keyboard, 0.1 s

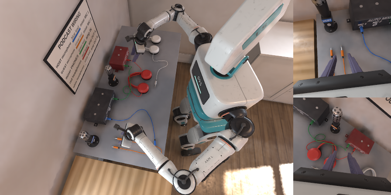R -104 857 750, -32 95 8, -20 -15 97, 45. L -168 994 217, -39 92 8, 20 0 98, 46. Base. Camera 1854, -1 89 45, 100 1 0

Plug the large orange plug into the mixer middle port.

L> a3 f6 w1 x17
